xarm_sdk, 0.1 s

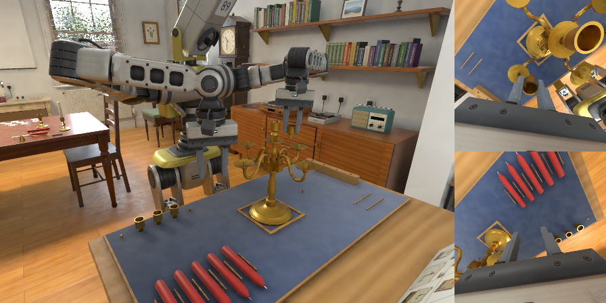R 450 -163 1053, 0 0 -100, -37 -93 0, 43. L 398 158 1096, 0 -5 -100, -80 -61 3, 26. Base. Camera 941 -453 1316, -78 52 -35, 56 83 -1
right.set_servo_cartesian([450.0, -163.3, 1053.3, 179.9, 0.1, -21.6])
right.set_gripper_position(333)
left.set_servo_cartesian([398.0, 158.4, 1095.8, 178.3, -2.2, -52.6])
left.set_gripper_position(198)
base.move(0.0, 0.0, 0.0)

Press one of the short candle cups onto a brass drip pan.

right.set_servo_cartesian([449.9, -163.4, 1053.2, 179.9, 0.1, -21.6])
left.set_servo_cartesian([413.2, 180.9, 1086.8, 178.3, -2.2, -51.1])
left.set_gripper_position(0)
